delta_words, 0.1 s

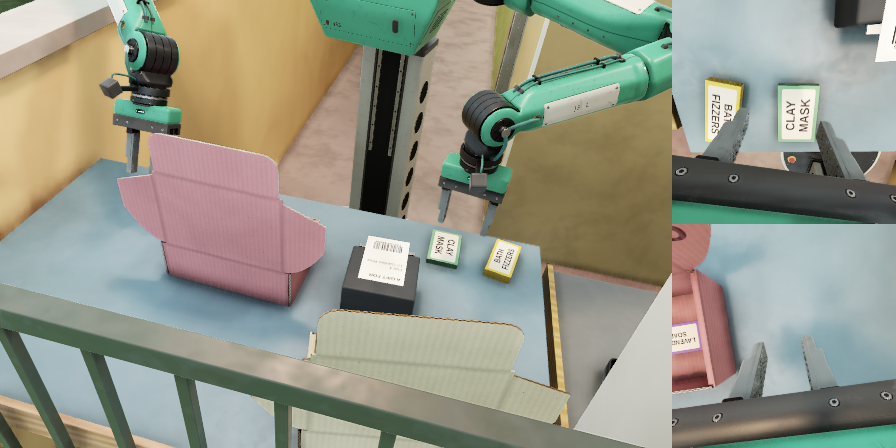R -332 547 833, -13 91 -40, -96 -1 29, 36. L 266 576 752, 0 100 0, -90 0 43, 69. Base. Camera 1461, 3 62 78, 100 -6 0

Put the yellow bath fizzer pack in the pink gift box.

R right 0 L right 49 down 14 away 1 cw 1 B500500500
